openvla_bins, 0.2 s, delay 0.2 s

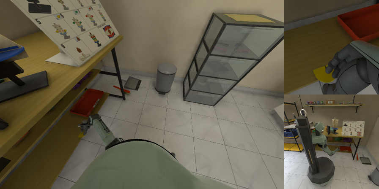R -545 351 892, -33 91 26, -60 -41 69, 24, tips 20 33 149, 31 77 150, 8 77 150, -13 49 79. Base. Head -10 49. Camera 1049, 0 -65 -76

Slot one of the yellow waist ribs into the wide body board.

132 129 128 108 141 146 39 128 130 128 128 128 128 128 127 128 128 128 128 128 128 128 128 128
